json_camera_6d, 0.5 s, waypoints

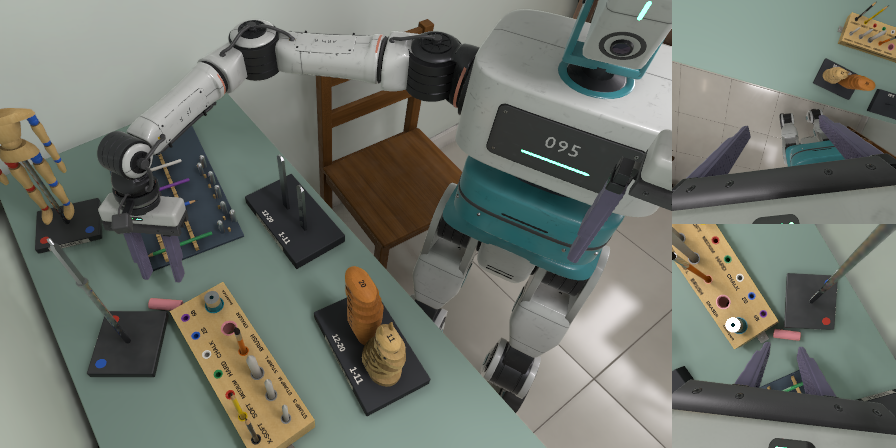R -321 89 937, -1 75 66, -99 -8 7, 50. L 330 56 543, 0 60 80, -86 -41 31, 128. Base. Camera 884, 0 -60 -80
{"right": {"position": [-0.321, 0.089, 0.937], "rotation": [-0.103, 0.660, -0.744, -0.995, -0.076, 0.071], "gripper": 0.050}, "left": {"position": [0.330, 0.056, 0.543], "rotation": [-0.508, 0.687, -0.519, -0.861, -0.406, 0.305], "gripper": 0.128}, "base": [0.000, 0.000, 0.000]}

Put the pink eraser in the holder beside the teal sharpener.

{"right": {"position": [-0.326, 0.113, 0.944], "rotation": [-0.098, 0.644, -0.759, -0.995, -0.076, 0.064], "gripper": 0.069}, "left": {"position": [0.330, 0.056, 0.543], "rotation": [-0.508, 0.688, -0.519, -0.861, -0.406, 0.305], "gripper": 0.128}, "base": [0.000, 0.000, 0.000]}
